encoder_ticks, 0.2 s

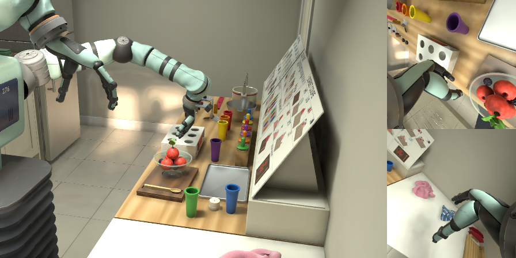R joints 112 85 -67 99 -120 107 -173, 480 -289 463, 0 0 -100, 100 0 0, 81, tips 13 -10 103, 18 89 104, 3 90 105. L joints 94 63 -110 60 146 -107 117, 506 403 126, -43 -46 -78, -4 -85 52, 16, tips 13 -20 105, 13 -59 105, 5 -37 63. Torso joints 284. Base. Camera 795 -970 697, -16 92 -36, 98 19 3
3325,3016,1287,3179,681,3268,85,81,13,-10,103,18,89,104,3,90,105,3116,2760,794,2735,3713,832,3383,16,13,-20,105,13,-59,105,5,-37,63,284,0,0,2048

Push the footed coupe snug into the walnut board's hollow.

3325,3016,1287,3179,681,3267,85,81,13,-10,103,18,89,104,3,90,105,3074,2752,801,2723,3679,877,3356,15,13,-20,104,13,-58,105,5,-37,63,284,0,0,2048
